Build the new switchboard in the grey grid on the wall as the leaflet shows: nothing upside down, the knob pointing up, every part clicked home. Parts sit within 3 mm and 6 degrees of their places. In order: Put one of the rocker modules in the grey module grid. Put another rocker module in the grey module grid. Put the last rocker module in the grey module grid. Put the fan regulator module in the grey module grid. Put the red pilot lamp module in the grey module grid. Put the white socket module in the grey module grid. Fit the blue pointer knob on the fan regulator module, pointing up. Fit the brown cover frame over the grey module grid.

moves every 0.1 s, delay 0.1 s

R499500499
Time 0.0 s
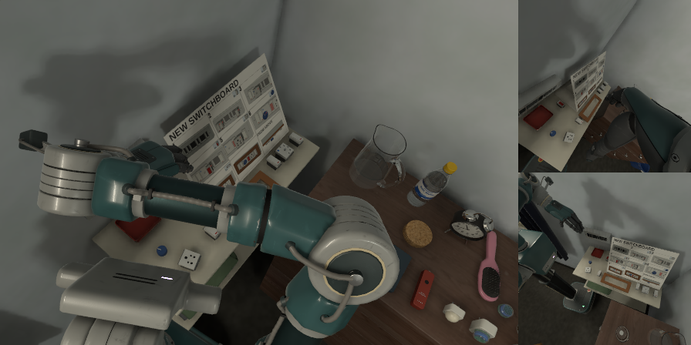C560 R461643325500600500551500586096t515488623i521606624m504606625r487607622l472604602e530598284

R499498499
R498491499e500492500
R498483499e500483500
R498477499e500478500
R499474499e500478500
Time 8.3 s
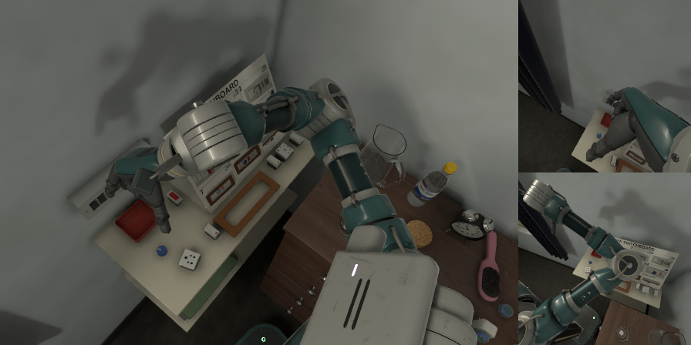C560 R459641314485592465416507553072t515488623i515605624m506543575r490540566l478539560e541636366

R510542540501503503500e533553503
R514545538502503501500e535550499
R518547536504504500500e539544496
R522547534505504499500e541538493
R525546531506504498500e540535490
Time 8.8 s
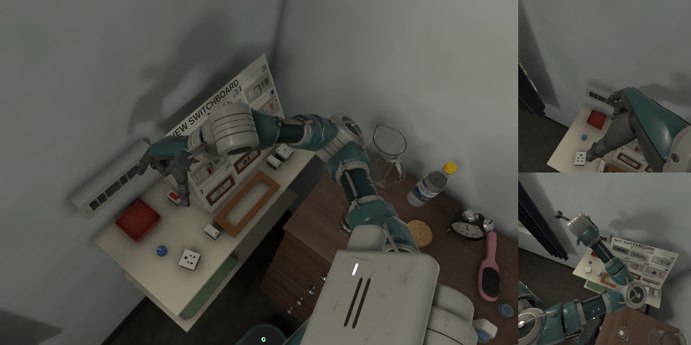C560 R464664336479592467418502558072t515488623i515605624m506543575r490540566l478539560e559663368

R527544528507504497500e539530488
R528543524507503496500e538524486
R529540520507502495500e537521485
R530537517508502494500e534515486
R530534515508502493500e532510487
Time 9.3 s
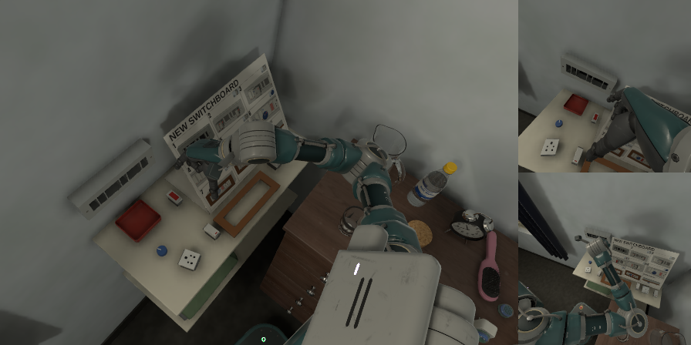C560 R478688353482596479422499562072t515488623i515605624m506543575r490540566l478539560e580678362

R528530512508501493500e530507487
R527526510507500494500e527505487
R524522507506499494500e524503489
R522518505505499494500e520501490
R518514504505500495500e517500492
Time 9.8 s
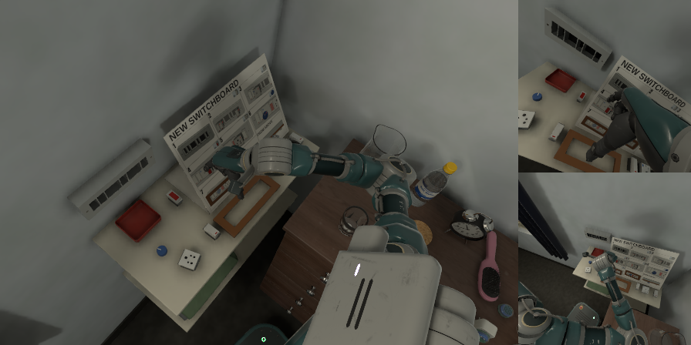C560 R494704361493599493422499563072t515488623i515605624m506543575r490540566l478539560e595682355

R515512503504499496500e514499493
R512509502503499496500e511499495
R508506500
R504503499502500499500
hold
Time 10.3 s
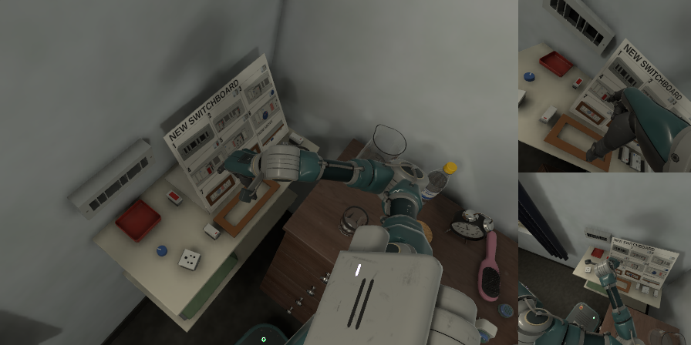C560 R501710363499600499422500562072t515488623i515605624m506543575r490540566l478539560e602682352

hold
hold
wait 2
R499499497
hold
hold
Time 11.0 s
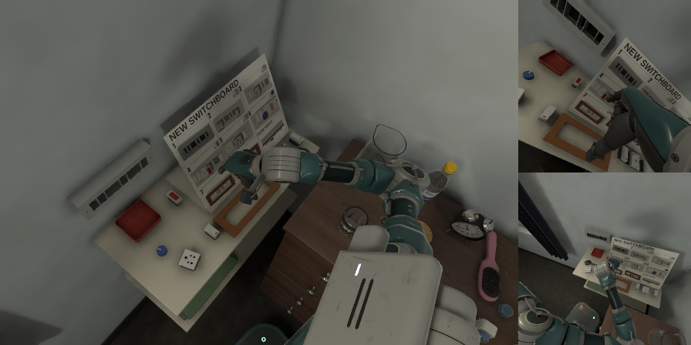C560 R502710363500600500422500562072t515488623i515605624m506543575r490540566l478539560e602682352

R500499498
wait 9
R497504495t500503501i500492502
R493509490t500508502i500486502
R487518483500499500500t500511501i500484501
R482525478t500511501i500488500
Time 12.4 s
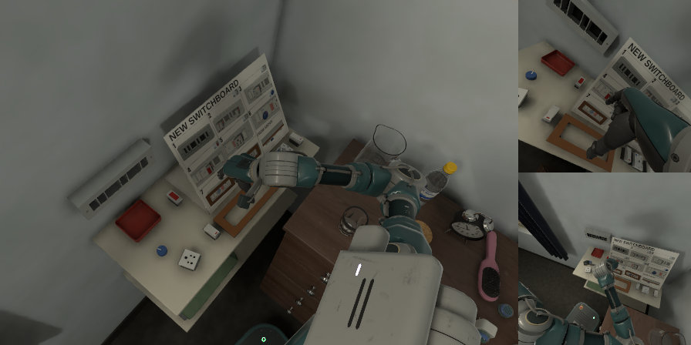C560 R500712361500600500422500562062t515493624i515595626m506543575r490540566l478539560e601684352

R479531475500499499500t500510500i500497500
R479533474t500507500i500499500
R480533475500499500500t500510501i501487500m500500499r500500499l501500499
R482531477t500499500i500499500m500501500r500501500l501500500
R485527480500499500500t500502500i500501500m500501500
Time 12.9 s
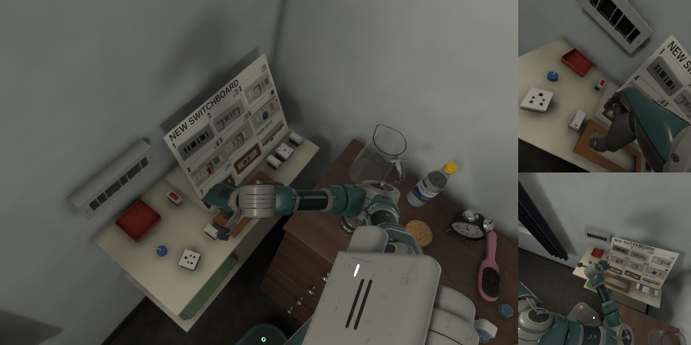C560 R489730348501600500420501561040t515508625i516581626m506543574r490540566l479539559e591697347

R488522484t500499499m500500501r500500501
R492515489
R495509494i500499500
R498504496t501518499i501480498m500500497r500500498l500500498
Rt500501500i500499500m500500499r500500499l500499500
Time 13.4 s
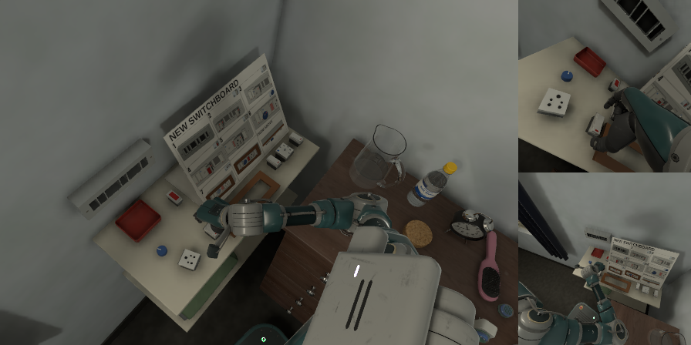C560 R485738342501600499420501560042t515507624i515585626m506544575r490540566l479539560e586704342

R500500498i500504500
Rr500500501l500500501
hold
hold
R500504500501499501500t500503500i500498500
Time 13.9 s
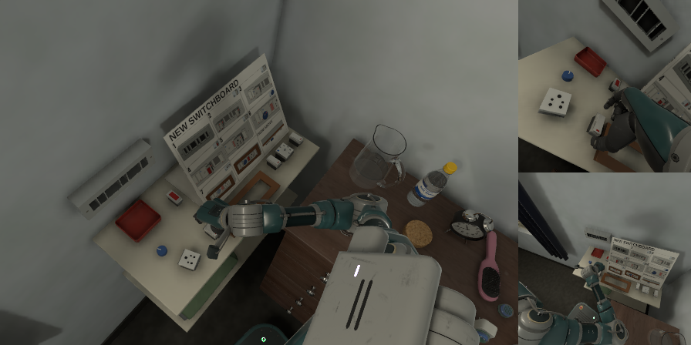C560 R485739342501600499420501560041t515508625i515585626m506544574r490540566l479539560e586705342

R500508501t500507500i500495500l500500499
R501510501t501522498i501480498m500500498r500500498l500500498
R501509499t500503500i500497500m500500501r500501500l501500500
R500507498t500495500i500504500m500500501r500500501
R500505498t499490500i499510500r500500501l500500501
